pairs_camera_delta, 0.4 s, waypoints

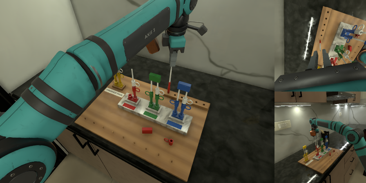R 139 -118 623, 6 69 72, 0 72 -69, 16. Camera 587, -6 -69 -72

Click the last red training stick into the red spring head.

position x=+2 y=+36 z=+38 rotation rx=+0.0 ry=+0.0 rz=-0.1
